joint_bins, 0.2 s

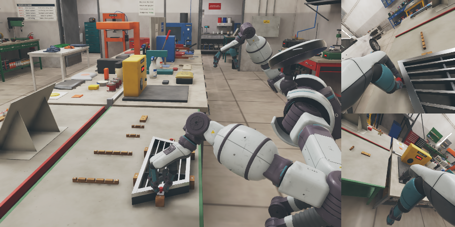R joints 105 71 -18 116 -98 111 -147, 582 -445 1195, 0 0 -100, 100 0 0, 119, tips 21 -14 152, 30 130 154, 6 130 155. L joints 147 110 -99 126 55 -84 61, 502 665 936, 5 5 -100, -68 -73 -7, 1, tips 21 -43 153, 24 -74 155, 9 -55 79. Torso joints 293. Base. Camera 109 1454 1489, 40 -86 -31, -91 -42 0

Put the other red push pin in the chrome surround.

128 128 128 128 128 128 128 255 128 128 128 128 128 128 128 128 128 129 128 127 128 128 128 128 0 128 128 128 128 128 128 128 128 128 128 128 128 128
